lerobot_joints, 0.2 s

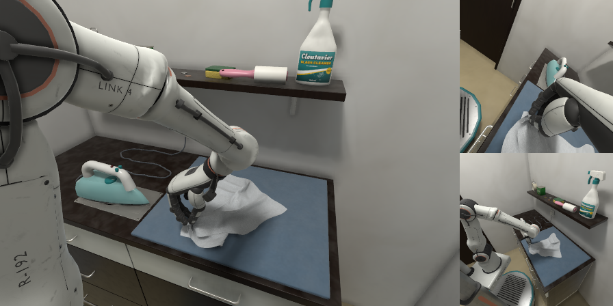R joints 60 7 124 19 76 -147, 355 -256 68, 1 -1 -100, 73 68 0, 0, tips 23 63 174, 33 79 178, 8 74 175, -15 61 79, -32 59 73. Torso joints 495. Camera -129 -153 578, 77 -37 -51, -43 -90 0
{"j1.pos": 59.8, "j2.pos": 6.7, "j3.pos": 124.3, "j4.pos": 19.5, "j5.pos": 75.8, "j6.pos": -147.3, "grip.pos": 0, "thumb_x.pos": 22.8, "thumb_y.pos": 62.8, "thumb_z.pos": 174.3, "index_x.pos": 32.8, "index_y.pos": 78.9, "index_z.pos": 177.6, "middle_x.pos": 8.1, "middle_y.pos": 74.2, "middle_z.pos": 175.1, "ring_x.pos": -14.6, "ring_y.pos": 61.2, "ring_z.pos": 79.4, "little_x.pos": -31.5, "little_y.pos": 59.0, "little_z.pos": 72.5, "t1.pos": 494.8}

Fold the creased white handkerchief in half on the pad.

{"j1.pos": 57.9, "j2.pos": 6.6, "j3.pos": 125.3, "j4.pos": 21.2, "j5.pos": 73.8, "j6.pos": -146.1, "grip.pos": 0, "thumb_x.pos": 25.9, "thumb_y.pos": 91.8, "thumb_z.pos": 160.3, "index_x.pos": 29.4, "index_y.pos": 61.7, "index_z.pos": 170.5, "middle_x.pos": 7.5, "middle_y.pos": 63.4, "middle_z.pos": 169.1, "ring_x.pos": -14.9, "ring_y.pos": 61.7, "ring_z.pos": 79.0, "little_x.pos": -30.8, "little_y.pos": 58.6, "little_z.pos": 73.5, "t1.pos": 494.8}
